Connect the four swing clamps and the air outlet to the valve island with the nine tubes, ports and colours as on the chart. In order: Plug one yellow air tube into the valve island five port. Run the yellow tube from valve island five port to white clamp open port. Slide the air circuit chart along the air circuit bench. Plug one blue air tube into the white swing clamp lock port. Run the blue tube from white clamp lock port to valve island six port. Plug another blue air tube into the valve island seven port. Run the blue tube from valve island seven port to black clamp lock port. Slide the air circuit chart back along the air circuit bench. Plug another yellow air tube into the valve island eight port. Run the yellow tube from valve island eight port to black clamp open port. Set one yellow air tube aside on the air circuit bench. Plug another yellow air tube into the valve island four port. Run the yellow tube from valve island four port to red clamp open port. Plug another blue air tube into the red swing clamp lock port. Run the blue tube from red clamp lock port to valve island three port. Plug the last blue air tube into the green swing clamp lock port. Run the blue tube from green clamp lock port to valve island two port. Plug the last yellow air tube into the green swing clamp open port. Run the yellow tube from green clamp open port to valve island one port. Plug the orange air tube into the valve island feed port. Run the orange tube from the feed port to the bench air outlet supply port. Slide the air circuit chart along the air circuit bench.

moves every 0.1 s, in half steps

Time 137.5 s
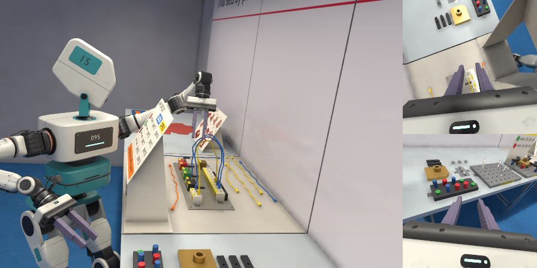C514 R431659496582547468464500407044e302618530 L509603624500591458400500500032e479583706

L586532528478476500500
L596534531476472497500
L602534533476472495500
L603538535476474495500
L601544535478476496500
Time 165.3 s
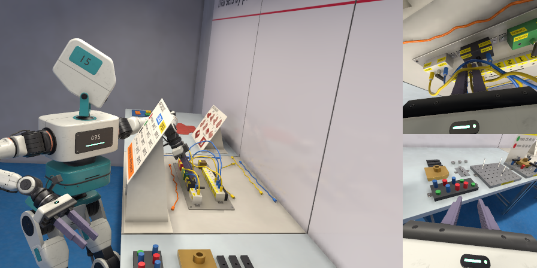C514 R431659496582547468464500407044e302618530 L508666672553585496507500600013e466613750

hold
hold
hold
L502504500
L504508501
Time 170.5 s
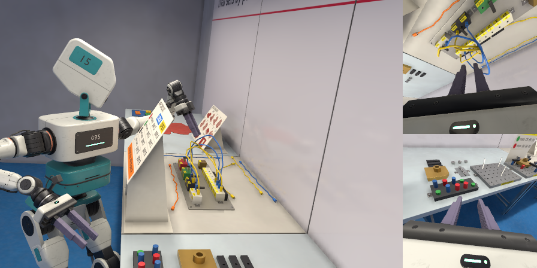C514 R431659496582547468464500407044e302618530 L510614686553583479535501594021e462610753

L562456576502466500500e504474491
L572478578502464500500e501484496
L576494577502462500500
L579508575502460500500
L579512573502460498500
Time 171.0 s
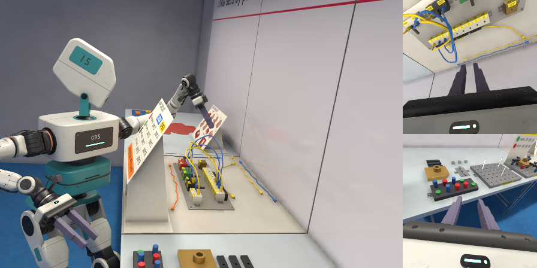C514 R431659496582547468464500407044e302618530 L529608706555584498503501600021e463606751

L579514573502462498500
L577514575502462498500
L577514573502462498500
L577512573500462498500
L577512573500462498500e515472475
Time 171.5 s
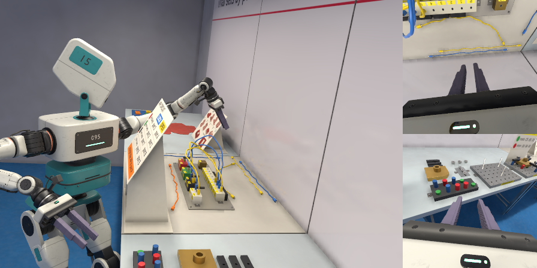C514 R431659496582547468464500407044e302618530 L547611724552584515472500596021e467603747

L576512570502464498500e515466468
L563508560503470496500
L546508544503476496500
L525504526
L510502510
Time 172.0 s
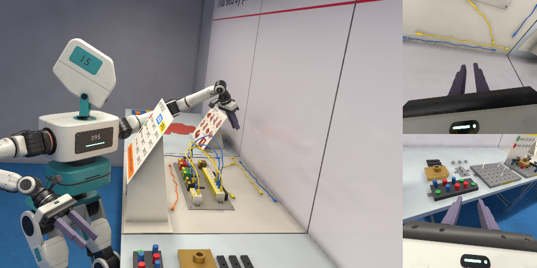C514 R431659496582547468464500407044e302619530 L563614739546584528448500585021e471596739

hold
hold
hold
L500500500500498500500
L502512511500494498500
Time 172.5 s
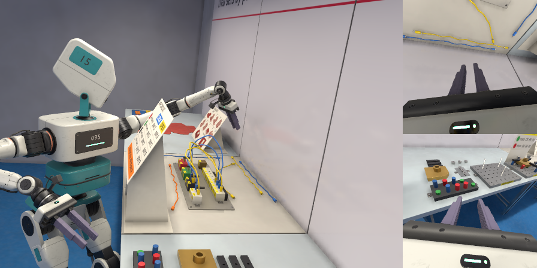C514 R431659496582547468464500407044e302619530 L563614740547584529447500585021e471596739

L507534528503488496500
L509560547503482496507
L509576557500476498500
L508582561500476500511
L510582561500480502500
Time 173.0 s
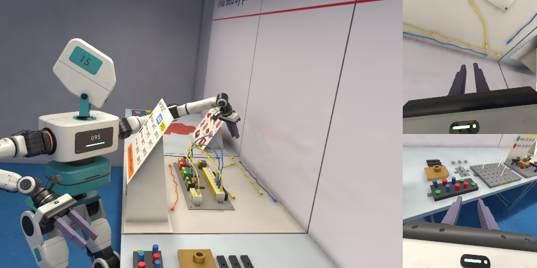C514 R431659496582547468464500407044e302619530 L566632753541582539432500573028e470604743

L510582563502486500500
L509580565505492495500
L511576566506496491500
L511576566506498491500
L511576566507500493500
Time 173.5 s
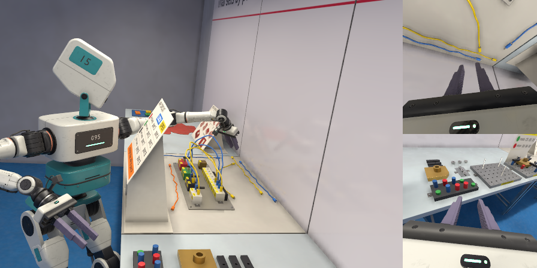C514 R431659496582547468464500407044e302619530 L569654771542579545427500569032e467613749

L511576566507500493500
L511574566508496491500
L510574563508494491500
L509564555507492493500
L507552544507492493500
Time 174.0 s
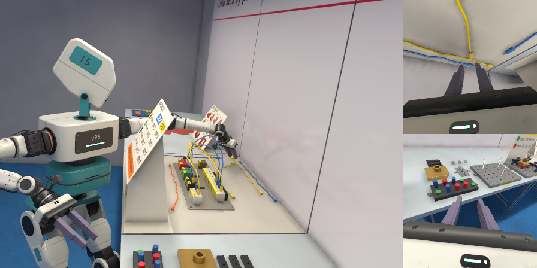C514 R431659496582547468464500407044e302619530 L572673788545572553424500565032e466617750

L506534530505494495500
hold
hold
hold
hold
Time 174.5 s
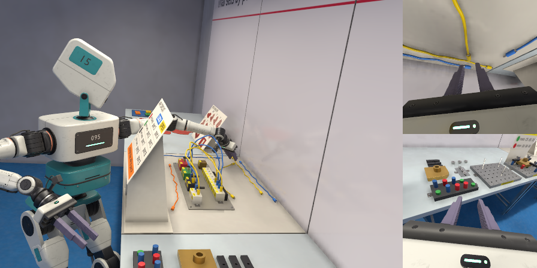C514 R431659496582547468464500407044e302619530 L572676791545571555423500563032e468618748

L497478495
L493454493
L492442490
L492442490
L492446490
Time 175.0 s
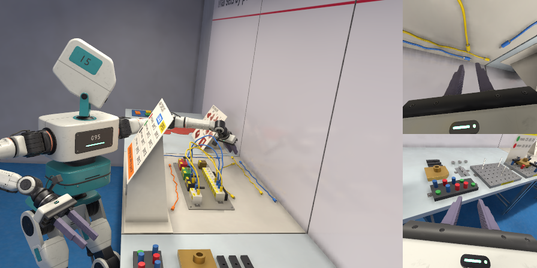C514 R431659496582547468464500407044e302619530 L570663788545571555423500563032e465617751

L493454495
L496474497
hold
hold
hold
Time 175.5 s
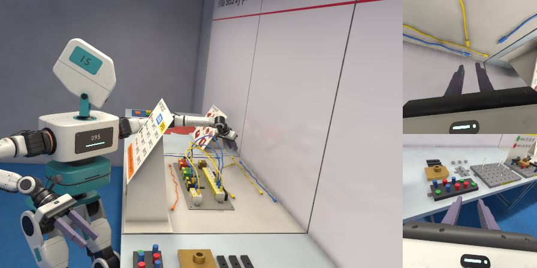C514 R431659496582547468464500407044e302619530 L570658788545571555423500563032e465617752

L502520502
L505542507500502500500
L506552509500504500500
L506552509500504500500
L507550507500504500500
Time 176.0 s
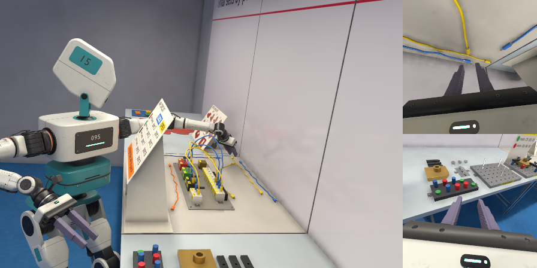C514 R431659496582547468464500407044e302619530 L571670790546571554424500565032e465618751

L507550505500504500500
L507550507498504500500
L507550507498504500500
L505544505
L502538502500502500500
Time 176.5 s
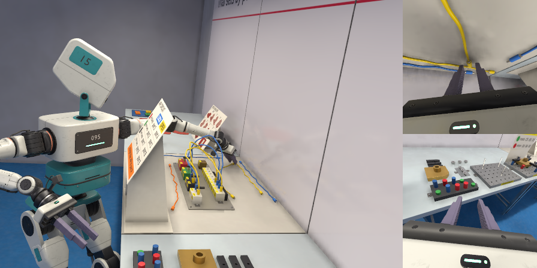C514 R431659496582547468464500407044e302619530 L573682791547571552426500567032e467620749

L500524500
L500510500
hold
hold
L500504500500500500468
hold
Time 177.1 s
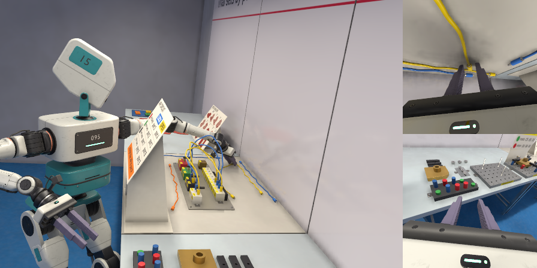C514 R431659496582547468464500407044e302618530 L573685791548570552426500567032e468620748

hold
hold
hold
hold
L502504500
